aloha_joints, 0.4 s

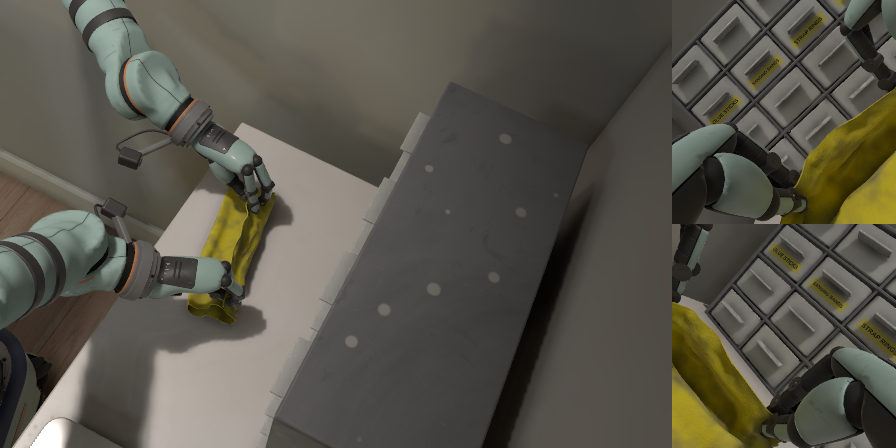R joints 132 16 -125 93 -157 69 -61, 617 77 49, 43 9 -90, 90 1 44, 0, tips 13 33 105, 18 40 105, 5 40 106. L joints 56 73 -49 112 24 -35 80, 629 211 52, 49 -25 -83, -79 26 -55, 0, tips 13 -34 106, 22 -39 105, 5 -39 105. Torso joints 139. Camera 668 -277 874, 7 50 -86, 98 11 14
[0.976, 1.275, -0.860, 1.961, 0.425, -0.610, 1.404, 0.00, 0.013, -0.034, 0.106, 0.022, -0.039, 0.105, 0.005, -0.039, 0.105, 2.311, 0.280, -2.184, 1.617, -2.748, 1.198, -1.062, 0.00, 0.013, 0.033, 0.105, 0.018, 0.040, 0.105, 0.005, 0.040, 0.106, 0.139]

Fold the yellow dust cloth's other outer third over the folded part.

[0.588, 1.079, -0.554, 1.980, -0.170, -0.479, 1.548, 0.00, 0.015, -0.054, 0.097, 0.016, -0.029, 0.100, 0.004, -0.033, 0.102, 2.308, 0.254, -2.195, 1.662, -2.790, 1.255, -1.016, 0.00, 0.014, 0.053, 0.098, 0.016, 0.028, 0.099, 0.004, 0.034, 0.102, 0.139]
